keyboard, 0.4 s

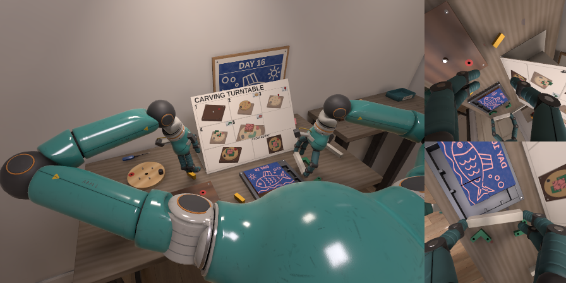R 301 569 636, -20 97 11, 4 -10 99, 90, tips 0 -56 146, 12 53 146, -12 48 147. L -75 512 599, 29 91 30, 12 -34 93, 52, tips 0 35 146, 12 -34 146, -12 -35 147. Base. Camera 1471, -2 59 80, 100 4 0

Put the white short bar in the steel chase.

R> a28 f14 s4 k4 q14 l11 x15 L> a18 f7 i1 e1 j1 x1
